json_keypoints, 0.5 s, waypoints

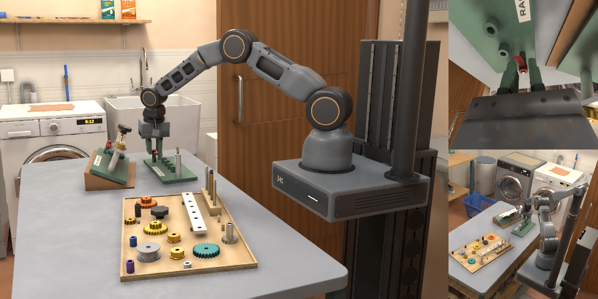R 453 -443 63, 0 -18 -98, 100 0 0, 22. Base. Camera 804 1060 439, -36 -90 -24, -93 38 0
{"arm": {"points": [452.5, -422.0, 181.2, 432.1, -443.0, 63.0, 473.9, -443.1, 63.2]}, "base": [0.0, 0.0, 0.000]}

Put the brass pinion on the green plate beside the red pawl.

{"arm": {"points": [452.9, -423.2, 221.4, 431.8, -443.3, 103.1, 474.1, -442.8, 103.1]}, "base": [0.2, 0.0, 0.000]}
